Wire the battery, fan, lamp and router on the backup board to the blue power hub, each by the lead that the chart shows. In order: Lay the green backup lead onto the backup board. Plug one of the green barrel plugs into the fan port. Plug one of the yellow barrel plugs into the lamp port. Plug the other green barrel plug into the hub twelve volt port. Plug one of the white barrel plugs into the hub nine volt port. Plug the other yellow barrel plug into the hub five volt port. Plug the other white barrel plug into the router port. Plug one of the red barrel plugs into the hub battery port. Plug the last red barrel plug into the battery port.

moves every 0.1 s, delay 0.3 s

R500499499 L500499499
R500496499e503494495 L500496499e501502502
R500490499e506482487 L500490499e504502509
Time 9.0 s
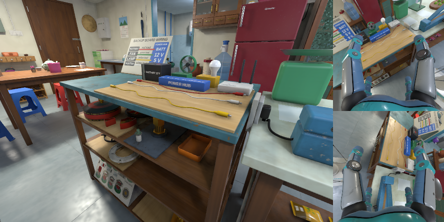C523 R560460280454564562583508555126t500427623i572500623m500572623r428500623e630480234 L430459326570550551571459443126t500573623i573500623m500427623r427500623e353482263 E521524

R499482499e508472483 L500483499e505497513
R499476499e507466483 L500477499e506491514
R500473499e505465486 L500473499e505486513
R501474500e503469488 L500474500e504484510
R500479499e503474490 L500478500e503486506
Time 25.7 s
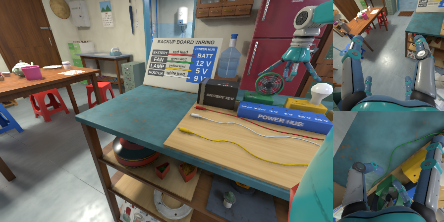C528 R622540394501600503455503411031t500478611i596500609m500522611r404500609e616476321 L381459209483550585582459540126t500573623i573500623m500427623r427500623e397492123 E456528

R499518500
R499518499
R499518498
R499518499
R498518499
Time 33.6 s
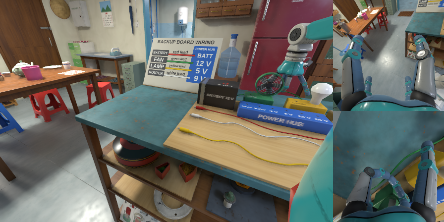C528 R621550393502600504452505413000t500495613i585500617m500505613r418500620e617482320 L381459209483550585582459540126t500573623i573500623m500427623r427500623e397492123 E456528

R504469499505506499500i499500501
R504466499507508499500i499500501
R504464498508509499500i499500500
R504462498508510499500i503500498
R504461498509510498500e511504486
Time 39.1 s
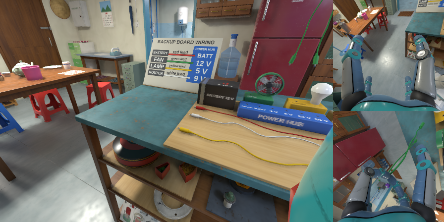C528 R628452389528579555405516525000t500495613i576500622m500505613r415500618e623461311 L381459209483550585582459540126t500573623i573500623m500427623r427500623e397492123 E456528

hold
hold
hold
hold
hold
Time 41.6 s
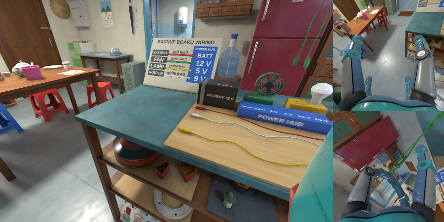C528 R628454389537557574408510538000t500495613i576500622m500506613r415500618e629475303 L381459209483550585582459540126t500573623i573500623m500427623r427500623e397492123 E456528

hold
hold
hold
hold
Re497505505
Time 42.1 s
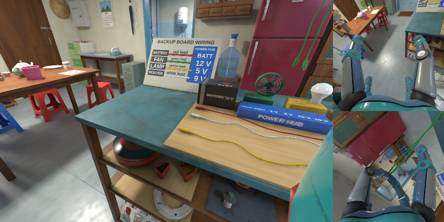C528 R627455388539548578409507541000t500495613i576500622m500506613r415500618e630479301 L381459209483550585582459540126t500573623i573500623m500427623r427500623e397492123 E456528

Re493512511
Re490516515
Re488516517
R501498500e487516517
R501498500500501499500e487514516
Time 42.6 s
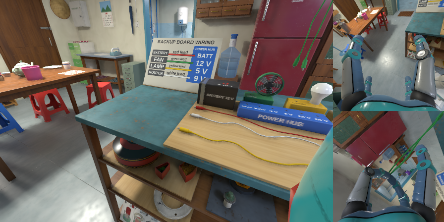C528 R627455388539548578409507541000t500495613i576500622m500506613r415500618e629482303 L381459209483550585582459540126t500573623i573500623m500427623r427500623e397492123 E456528

Re486514516
R500499499e485514516
Re484513516
Re486509514
hold
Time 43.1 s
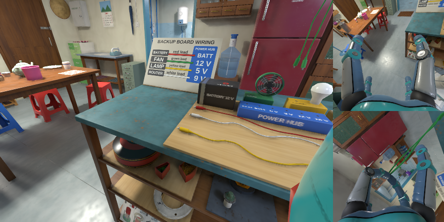C528 R628455389540548578409508542000t500495613i576500622m500506613r415500618e622490312 L381458209483550585582459540126t500573623i573500623m500427623r427500623e397492123 E456528

hold
hold
R500499500
R499499501 B500500499
R498499501 L500499501 B500500498
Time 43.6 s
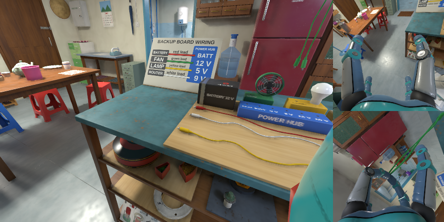C528 R628455388540548578410508542000t500495613i576500622m500506613r415500618e617494317 L381459209483550585582459540126t500573623i573500623m500427623r427500623e397492123 E456528

R498498501 L500499502 B500500496
R498498501500499500500 L500499503500501500500 B500500493
R498499501 L500499504 B500500491
R497499501 L501498503500501500500 B500500490
R495499503500499501500 L502498502 B500499489
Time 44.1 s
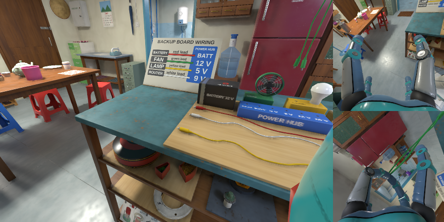C528 R627455389540548578410508542000t500495613i576500622m500506613r415500618e617494317 L381459209483550585582459540126t500573623i573500623m500427623r427500623e397492123 E456528

R492499506500498501500 L501499502500501500500 B500499487
R489499508500498500500 L501499503 B500499486
R487498509500498500500 L501499502 B500498486
R486498509500497500500 L501499502 B500498485
R484499510500497500500 L501499502 B499498483
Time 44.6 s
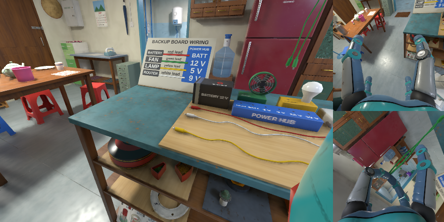C528 R624455391538548579409507540000t500495613i576500622m500506613r415500618e616493318 L381459212485550585582459539126t500573623i573500623m500427623r427500623e396491124 E456528

R484499510500497500500 L501498502500501500500 B499497482
R483499510500497500500 L501498502 B500497480
R481499512500497500500 L501499504500501500500 B500496479
R478499514500496500500 B500496479
R476499513501496500500 L501499502 B500496477
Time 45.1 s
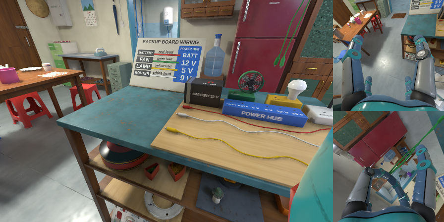C528 R615455397534548581407508535000t500495613i576500622m500506613r415500618e614491321 L381459213486550586583459538126t500573623i573500623m500427623r427500623e395490124 E456528

R476499512501496500500 L501499502 B500495477
R475499513500496500500e492494509 L501499502 B500494476
R473499514500495500500e491492510 L501499502500501500500 B500494475
R473498513500495500500e491494509 L501499502 B501493474
R473499512500495500500e492493508 L501499503 B501493473
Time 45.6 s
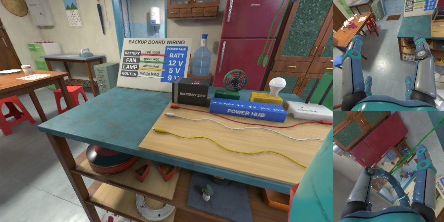C528 R603455404529548583405508529000t500495613i576500622m500506613r415500618e612487325 L382459215487550586583459537126t500573623i573500623m500427623r427500623e395489124 E456528

R471500513500495501500 L501499503 B501492473
R470499513500495501500 L501499501 B502492472
R469498512500495500500 L501499501 B502491473
R467499513500495500500 L501499501 B501491475
R466499512500495500500 B501490474
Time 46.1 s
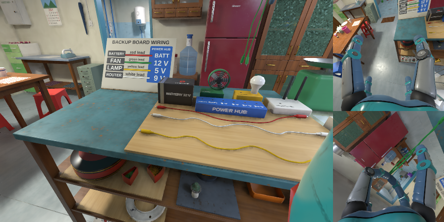C528 R588455411522548585402507521000t500495613i576500622m500506613r415500618e607483329 L382459216487550586583459537126t500573623i573500623m500427623r427500623e395488125 E456528

R468499510500495500500 B502489473
R468499510500495500500e486495510 L501499501 B501489474
R466500511500495500500e482497512 B501488477
R466499509500495501500 L502498498 B501488474
R468497508501495501500 L502498499 B501487477
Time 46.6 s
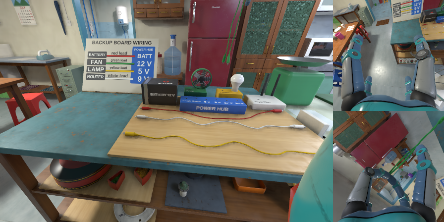C528 R569455418514548586401508512000t500495613i576500622m500506613r415500618e601477335 L383459216487550586583459536126t500573623i573500623m500427623r427500623e394488125 E456528

R467500508500494500500 L501500500 B500486478
R468499507500495500500 L501499500 B500485478
R470499505500496500500 L502499499 B500485476
R473498505501495500500e484498507 B500484478
R471499506500495500500e483496507 L502499500500499500500 B500483480
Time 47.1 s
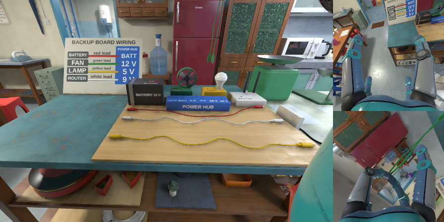C528 R551455423505548587400507502000t500495613i576500622m500506613r415500618e591475341 L383458217487550586583459537126t500573623i573500623m500427623r427500623e394488125 E456528

R471499505500496500500 L502499499 B500483481
R470500503500496500500 L501499497 B500482483
R474498502501496500500 B500481483
R476498502500496500500 L502498498500499500500 B500481485
R477498501500496501500 L503498498 B499480486
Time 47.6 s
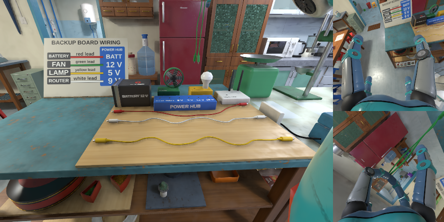C528 R534455426498548587400508494000t500495613i576500622m500506613r415500618e580474345 L384459217487550586583459537126t500573623i573500623m500427623r427500623e395488124 E456528

R479498501500497501500 L502499497 B499479488
R482498500500497500500 L502499497 B499479486
R485498500 L502499499 B499478489
R485499500500498500500 L502499498 B499478490
R487498500501498500500 L502498497500499500500 B499477492
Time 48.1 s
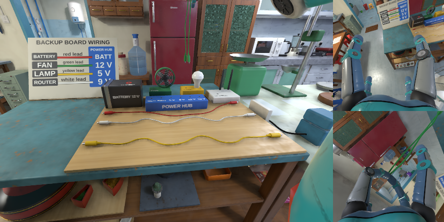C528 R520455428492548587401507487000t500495613i576500622m500506613r415500618e571474348 L385459216486550585583458538126t500573623i573500623m500427623r427500623e395488124 E456528

R488498500501498500500 L502498497 B499477493
R490498500500498500500 L502499497 B499477495
R491499499 L502499496501499500500 B499476497
R492499499500499500500 L501499496 B499476498
R495498499500499500500 L501499496500499500500
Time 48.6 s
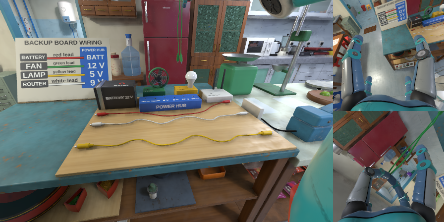C528 R512455428489548587402508483000t500495613i576500622m500506613r415500618e565474349 L385458215485550585582459539126t500573623i573500623m500427623r427500623e395488124 E456528

R496498500 L501498497
R497499500500499500500 L501498498
L501499498
R500499499
hold
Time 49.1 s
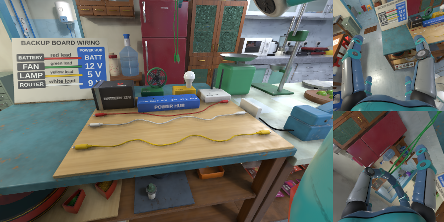C528 R507455429487548587402508481000t500495613i576500622m500506613r415500618e561473349 L385459213484550585582458540126t500573623i573500623m500427623r427500623e396490124 E456528

R500498499
hold
hold
B500500500
hold
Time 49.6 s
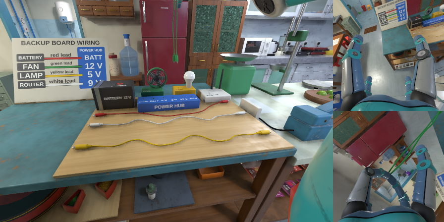C528 R507455428486548587402508480000t500495613i576500622m500506613r415500618e561473349 L386459213484550585582458540126t500573623i573500623m500427623r427500623e396490123 E456528

hold
hold
hold
hold
hold
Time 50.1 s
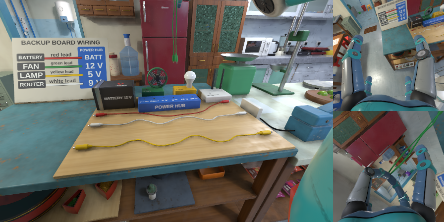C528 R507455429486548587402508480000t500495613i576500622m500506613r415500618e561473349 L386459213484550585582458540126t500573623i573500623m500427623r427500623e396490123 E456528

hold
hold
hold
hold
hold
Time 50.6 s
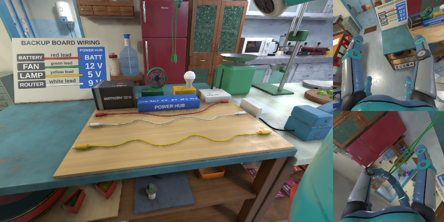C528 R507455428486548587402508480000t500495613i576500622m500506613r415500618e561473349 L386459213484550585582458540126t500573623i573500623m500427623r427500623e396490123 E456528

hold
R501499495499500500500
R502499489498501500500
R503499481497501501500
R504500473495501502500
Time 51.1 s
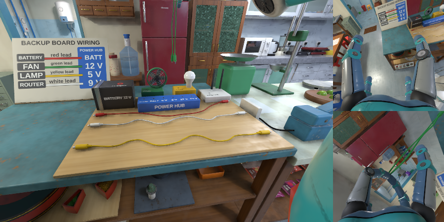C528 R507455428486548587402508480000t500495613i576500622m500506613r415500618e561473349 L386459213484550585582458540126t500573623i573500623m500427623r427500623e396490123 E456528

R506500467494502502500
R506500462493502501500
R505501460492502501500
R504501460492502502500e507497499
R501502462492502501500e509489499
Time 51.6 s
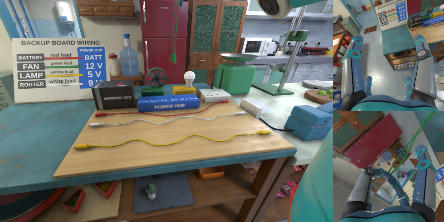C528 R508456417487554583402504482000t500495613i576500622m500506613r415500618e565474349 L386459213484550585582458540126t500573623i573500623m500427623r427500623e396490123 E456528

R498504462492501500500e511484498
R493506462492500500500e507486499
R489508463492500500500e501486499 Le501500499
R487511464492500499500e496488500
R486509465492500499500e497481499
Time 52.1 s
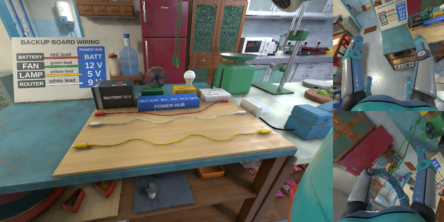C528 R509458395489565575401501485000t500495613i576500622m500505613r415500618e569471348 L386458213484550585582458540126t500573623i573500623m500427623r427500623e396490123 E456528

R486509464492500499500e499477498
R486509464492500499500e497478498
R485509466492500499500e492482499
R484509469492500500500e489487500
R482509472493500500500e485489500
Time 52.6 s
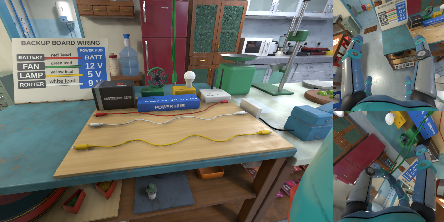C528 R502464375490575565401500485000t500495613i576500622m500505613r415500618e569461348 L386459213484550585582458540126t500573623i573500623m500427623r427500623e396490123 E456528

R481508475493500499500e483488500
R479508477493499499500e482487499
R478508479493500499500e482485498
R478508479493500499500e481485497
R478507480493500500500e481485496
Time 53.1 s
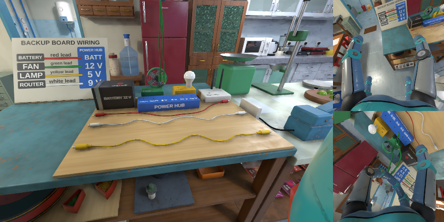C528 R493470359492583555401500485000t500495613i576500622m500505613r415500618e562453347 L386459213484550585582458540126t500573623i573500623m500427623r427500623e396490123 E456528

R479508481494500500500e482490497
R481507482494499499500e482492497
R483506485495499499500e485490496
R484505489496500500500e487489495
R486505491496500500500e489491496
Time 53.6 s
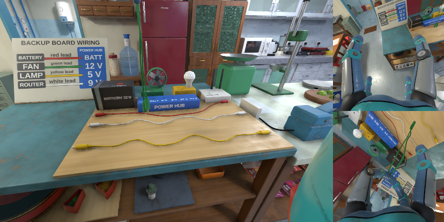C528 R481475347494590544401500486000t500495613i576500622m500505613r415500618e552446346 L386459213484550585582458540126t500573623i573500623m500427623r427500623e396490123 E456528

R488505492496500500500e489496497
R489504493497500500500
R491503495498500500500
R494501496
R497501497499500500500
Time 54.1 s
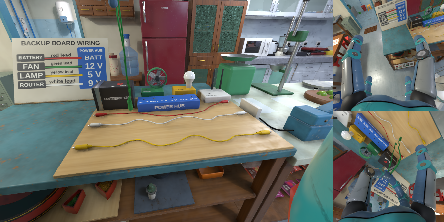C528 R473479341495593536401500485000t500495613i576500622m500505613r415500618e544441344 L386459213484550585582458540126t500573623i573500623m500427623r427500623e396490123 E456528

hold
hold
hold
hold
hold
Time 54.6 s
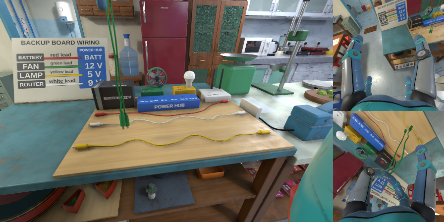C528 R469480339495594534401500485000t500495613i576500622m500505613r415500618e541442343 L386458213484550585582458540126t500573623i573500623m500427623r427500623e396489123 E456528

R501498500
hold
R501498499
hold
hold
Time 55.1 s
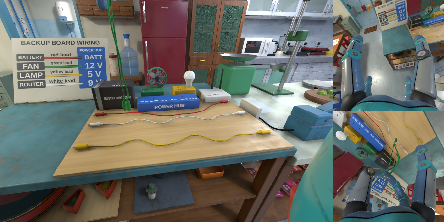C528 R470480339495594534401500485000t500495613i576500622m500505613r415500618e541442343 L386458213484550585582458540126t500573623i573500623m500427623r427500623e396489123 E456528

hold
hold
hold
hold
hold
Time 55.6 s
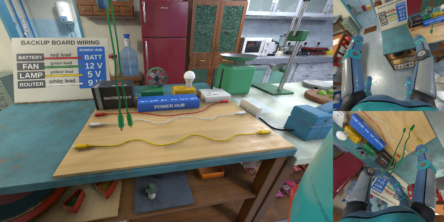C528 R470480339495594534401500485000t500495613i576500622m500505613r415500618e541442343 L386458213484550585582458540126t500573623i573500623m500427623r427500623e396489123 E456528

hold
hold
hold
hold
hold
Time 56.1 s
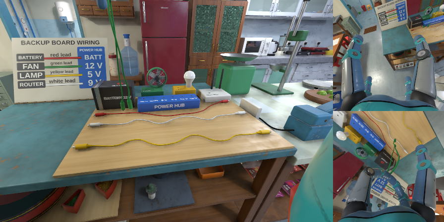C528 R470480339495594534401500485000t500495613i576500622m500505613r415500618e541442343 L386458213484550585582458540126t500573623i573500623m500427623r427500623e396489123 E456528

hold
hold
hold
hold
hold
